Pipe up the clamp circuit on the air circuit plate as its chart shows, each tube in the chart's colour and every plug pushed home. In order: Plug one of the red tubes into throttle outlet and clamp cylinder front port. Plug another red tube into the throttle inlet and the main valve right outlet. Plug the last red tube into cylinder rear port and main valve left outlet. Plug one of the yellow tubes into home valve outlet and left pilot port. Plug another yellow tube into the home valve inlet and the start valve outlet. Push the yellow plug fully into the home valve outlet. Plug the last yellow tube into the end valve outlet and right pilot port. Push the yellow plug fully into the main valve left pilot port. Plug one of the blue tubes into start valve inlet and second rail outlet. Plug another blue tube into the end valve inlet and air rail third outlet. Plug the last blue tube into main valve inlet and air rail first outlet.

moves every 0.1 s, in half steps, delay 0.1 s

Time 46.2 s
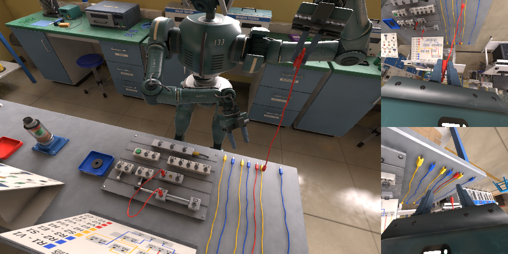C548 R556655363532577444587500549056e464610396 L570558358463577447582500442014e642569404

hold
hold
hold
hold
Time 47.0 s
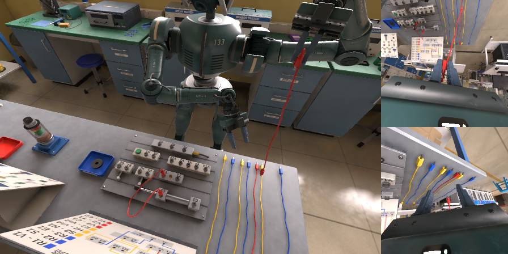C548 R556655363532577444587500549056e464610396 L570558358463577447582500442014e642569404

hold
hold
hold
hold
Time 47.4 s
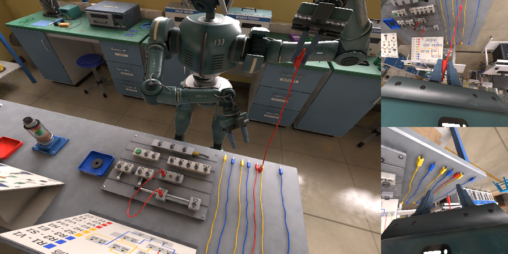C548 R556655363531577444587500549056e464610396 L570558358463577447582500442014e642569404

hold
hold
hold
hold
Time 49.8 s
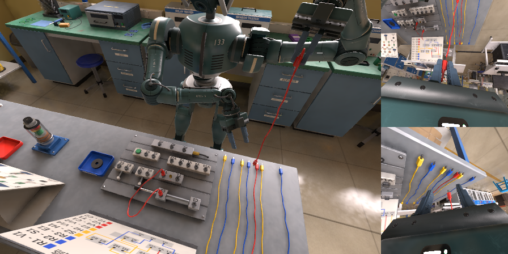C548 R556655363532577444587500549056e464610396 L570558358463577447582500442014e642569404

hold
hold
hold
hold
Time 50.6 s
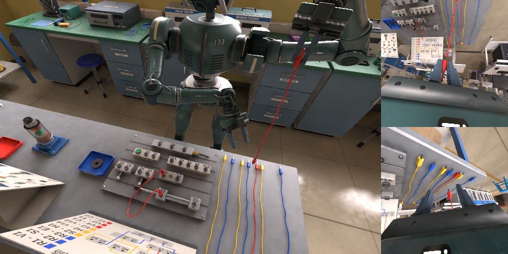C548 R556655363532577444587500549056e464610396 L570558358463577447582500442014e642569404

hold
hold
hold
hold
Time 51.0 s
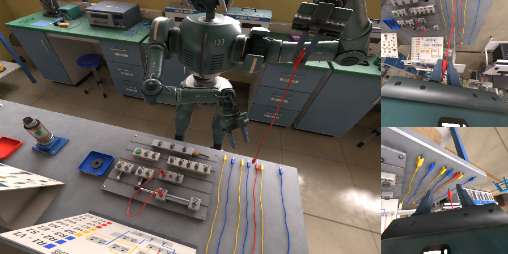C548 R556655363532577444587500549056e464610396 L570558358463577447582500442014e642569404

hold
hold
hold
hold
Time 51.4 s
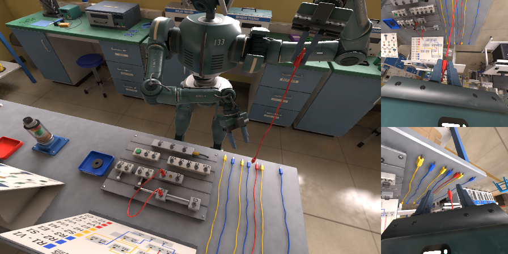C548 R556655363532577444587500549056e464610396 L570558358463577447582500442014e642569404

hold
hold
hold
R507504490500498500478
R518508477
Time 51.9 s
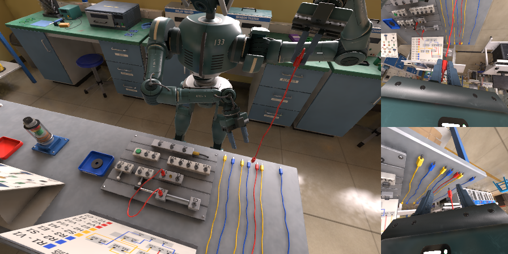C548 R556655363532577444587500549056e464610396 L570558358463577447582500442014e642569404

R529510462
R539512451500500500484
R539512448
R533508452
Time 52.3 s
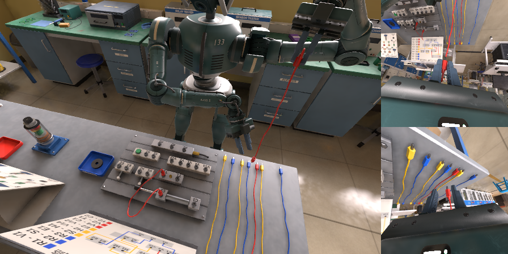C548 R562657355532577445587500550030e471611396 L570558358463577447582500442014e642569404

R522502465500500500500
R514500478
hold
hold
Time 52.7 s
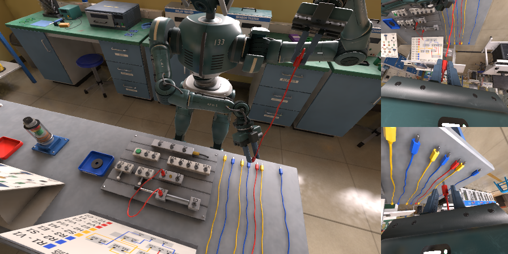C548 R567658347531577445587500549030e478610397 L570558358463577447582500442014e642569404

hold
R500500500500500500470
hold
hold
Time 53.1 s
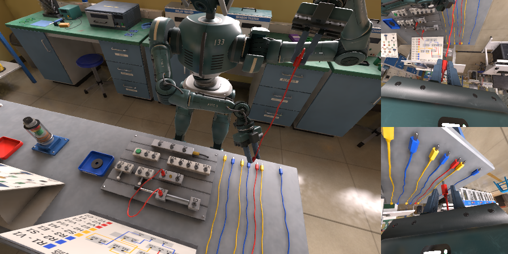C548 R567658347532577445587500550025e478610397 L570558358463577447582500442014e642569404

hold
hold
hold
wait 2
R489492505500502500500e491490494
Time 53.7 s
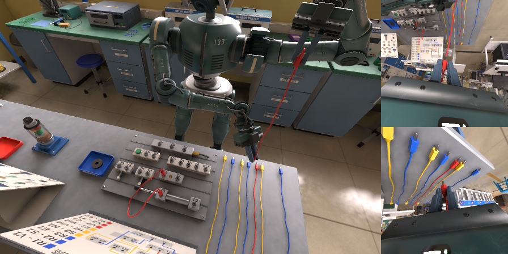C548 R567658347532577445587500550013e478610397 L570558358463577447582500442014e642569404

R476480515500506500500
R460466526500510500500
R444454535498516501500 L498500501
R435450539500518500500 L489510498500498500500
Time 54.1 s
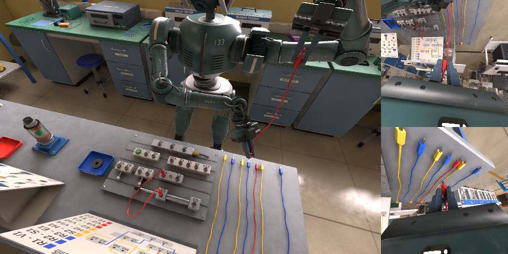C548 R562654350529577443589500546013e473608395 L570559358463577447582500442014e642570404

R430450540500518500500e447480494 L478526496500496500500
R423460533500518500500e443480496 L458546493500494500500
R416474527501518502500 L444562490501494502500
R409486520501518502500 L434570490500492500500
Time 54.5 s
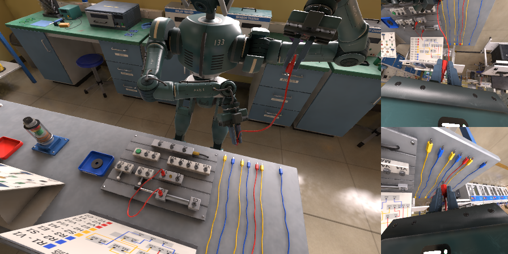C548 R547643359522576439594500534013e460605394 L565564357465577446583500445014e641570403

R407494514500518500500 L431574490500492500500
R404498514500518500500e428500516 L430574488500492500500e477486467
R404498514500520500500e426498520 L430576488501492502500
R404498514500520500500e431498524 L431576490501492502500
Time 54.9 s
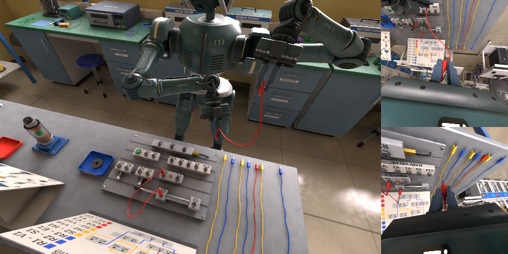C548 R526641363513576437598500521013e444605397 L550581355468577444587500450014e637568397

R404500514501518502500e429496528 L431574490500490500500
R404498514501518502500 L431574490498490501500
R404498514500518500500 L431574490498492501500
R406498513500518500500 L433574489500492500500
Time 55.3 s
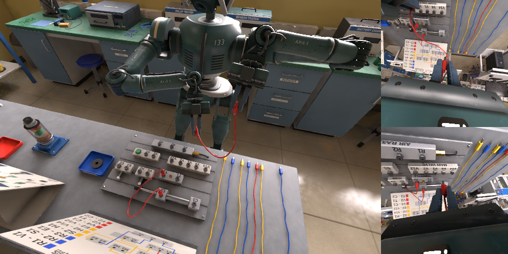C548 R505640366504576436600500507013e428604403 L535598353472576442590500457014e625565385

R404498514500518500500 L433576489500490500500
R404498514500518500500e433490555 L431576490500490500500
R407498514500518500500e436484558 L430574488500492500500
R407496514503516500500 L432574487500492500500
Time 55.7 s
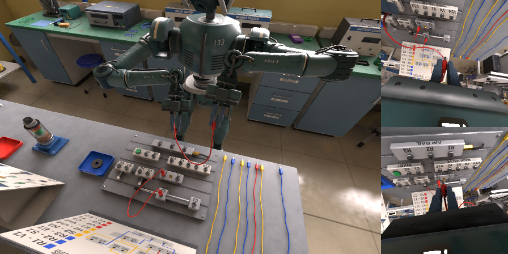C548 R484640369496576435600500493013e412604415 L519615351476576440593500463014e607567372

R404496514504516499500 L433574489501492502500e411530468
R408498516506518498500 L431574490500490503500e413532474
R417498515507516500500 L432576487498490501500e412540479
R438498510507512500500 L441574478500492500500e426548486
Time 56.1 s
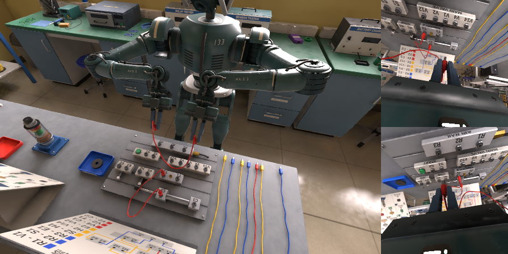C548 R463639373488578439598499480013e399600431 L504632349480576439595501469014e587574364

R459498504504508499500 L449572470500494500500e441542493
R481500501 L463568455
R496500501 L475562444
L485554447500500500500
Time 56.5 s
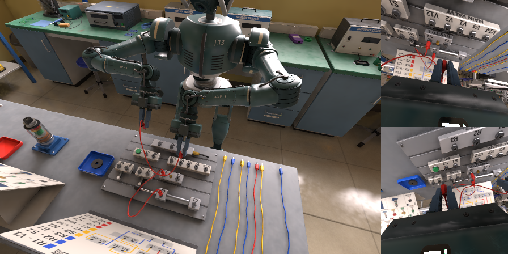C548 R453639374485580442597500474013e395599438 L492649342483576437596500474014e573584362

L490546455
L494532467
L499518481
L500508490
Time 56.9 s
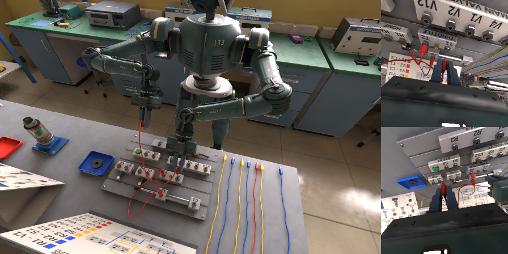C548 R453639374484580442597500474013e395599438 L489659333483576438596500474014e570591363

L500502497
hold
hold
L500504500
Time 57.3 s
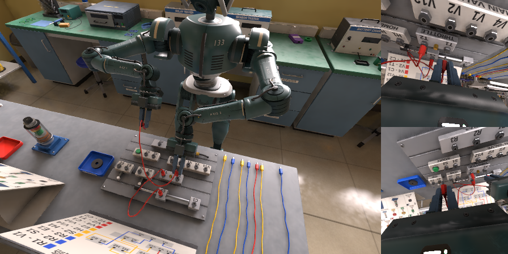C548 R453639374485580442597500474013e395599438 L489660332483576437596500474014e570591363

L500508500498500501500
L500514500497500500500
L502516499497500500500e496504501
L502516499e496502501
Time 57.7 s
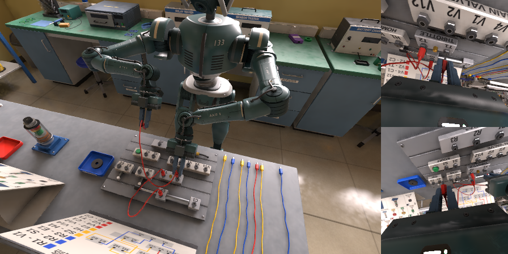C548 R453639374485580442597500474013e395599438 L489662332483575437596500473014e570593363

L500512500
L500510500
L499508498
hold
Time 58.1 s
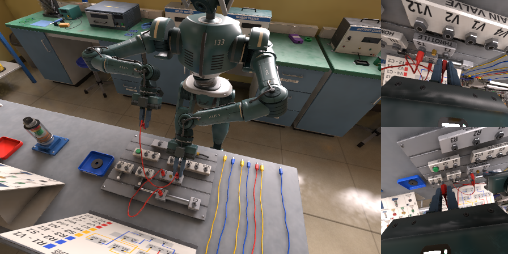C548 R453639374485580442597500474013e395598438 L489664332483575436596500474014e569593363

hold
L500510500
L500514500
L500520500
L500522500
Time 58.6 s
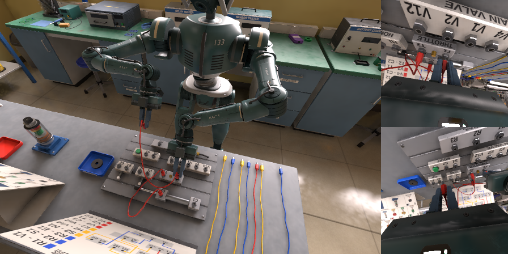C548 R453639374485580442597500474013e395598438 L490665332483575436596500474014e569594363

L500524500
L500526500
L500514500
L500508500
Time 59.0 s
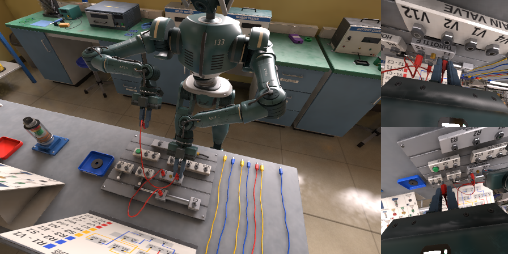C548 R453639374484580442597500474013e395598438 L489667332482574435596500474014e569596363

L500502500
L499498498
hold
hold
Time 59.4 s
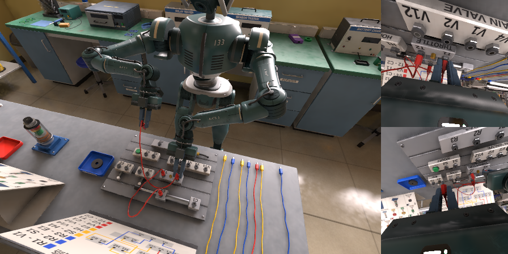C548 R453639374485580442597500474013e395598438 L489667332483575436596500474014e569595363

hold
L500498500498500501510
hold
L500500500500500500500
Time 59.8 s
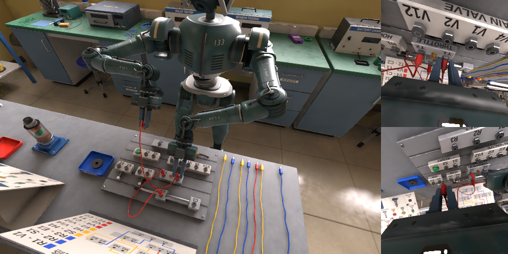C548 R453639374485580442597500474013e395598438 L489666332482575436596500474022e569595363

L500500500
hold
L502492506
L504482517
L508464529504500499500e510472497
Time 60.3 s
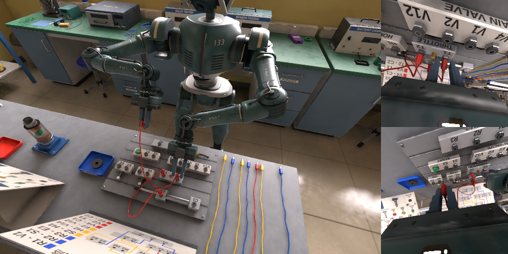C548 R453639374485580442597500474013e395598438 L490666332482575436596500474024e569595363

L511450539510500497500e510462497
Re500502500 L514438547518500494500e518454497
L523436553527500493513
L534448559533500491500
